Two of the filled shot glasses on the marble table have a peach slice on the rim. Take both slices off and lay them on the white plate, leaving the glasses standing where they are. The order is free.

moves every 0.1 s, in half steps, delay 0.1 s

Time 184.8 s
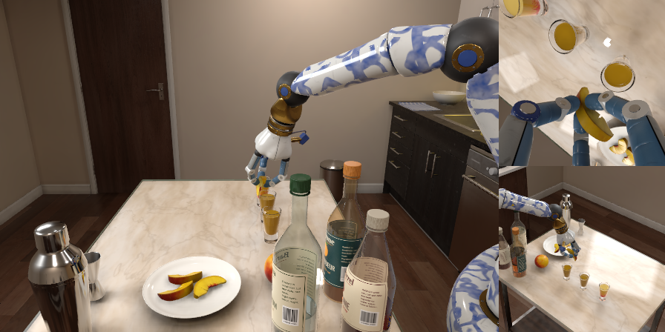C519 R505583459473593526506528404009t500489644i512506645m488505645e585505397

R443510414491478510500
R443516412491478510500
R443522414493480510500
R442526415492480512500t500503499
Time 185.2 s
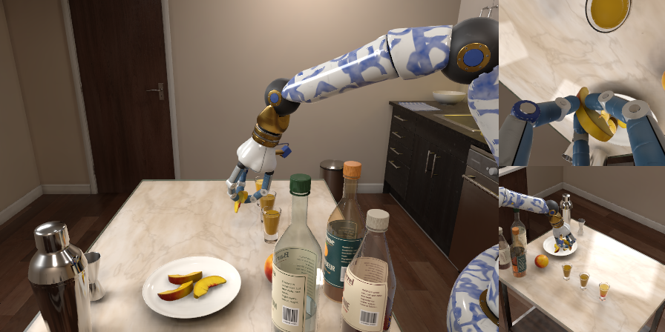C519 R492586440464592514520522405009t500489644i512506645m488505645e584505395

R443528414492480512500
R444530416494480513500
R444532416494480513500e476514491
R446532417494480513500e473518492
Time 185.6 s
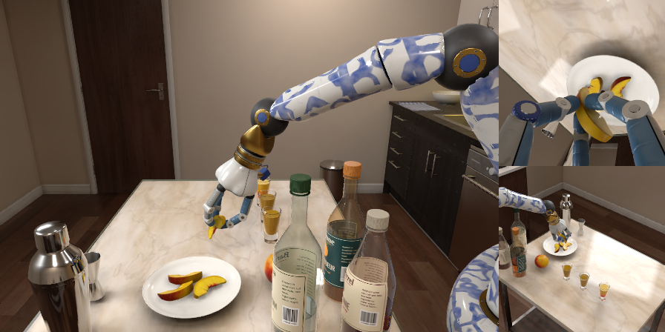C519 R480592421455589504532520407009t500489644i512506645m488505645e580507393

R444532416494480513500
R447532421494480513500
R452528431495482511500
R461522444495486509500
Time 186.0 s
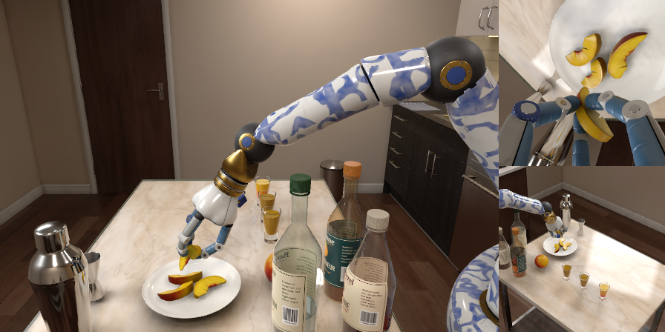C519 R468599403448585493544519412009t500489644i512506645m488506645e574512392

R473516458496490507500
R482510471498494506500
R491504487
hold
